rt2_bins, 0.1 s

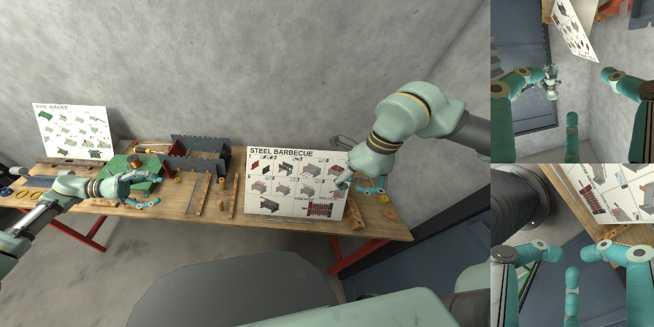R 341 -355 1129, 1 0 -100, 15 -99 0, 24, tips 0 -20 132, 17 10 133, -17 10 132. L 492 225 1058, 2 -99 -16, 88 9 -46, 80, tips 0 48 146, 42 -24 147, -41 -24 147. Base. Camera 105 -13 1521, 69 -11 -72, -16 -99 0

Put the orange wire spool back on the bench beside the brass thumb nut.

0 128 128 128 128 128 128 212 128 128 128 128 128 128 128 128 128 129 128 128 140 112 124 111 128 128 128 128 128 128 128 128 128 128 128 128
